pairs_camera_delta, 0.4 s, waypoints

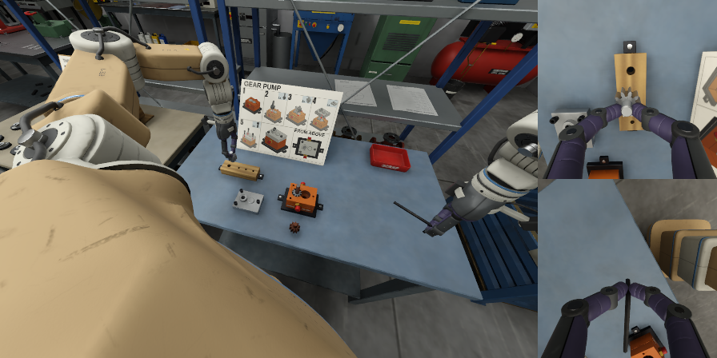R 390 114 428, 0 65 76, -75 50 -43, 0, tips 0 -7 146, 0 9 146. L -142 -101 688, 0 62 78, 27 -76 60, 8, tips 0 12 145, 0 -12 146. Base. Head 46 51. Camera 599, 0 -62 -78

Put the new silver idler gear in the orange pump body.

R: position x=+0 y=+0 z=+0 rotation rx=+0.1 ry=-0.1 rz=+0.1 thumb thumb_x=+0 thumb_y=+26 thumb_z=-16 index index_x=+0 index_y=-36 index_z=-24 | L: position x=+107 y=+17 z=-74 rotation rx=-0.2 ry=+0.0 rz=+0.1 grip=-8 thumb thumb_x=+0 thumb_y=-16 thumb_z=-7 index index_x=+0 index_y=+22 index_z=-11 | base forward=+0 left=+0 turn_left=+0.0
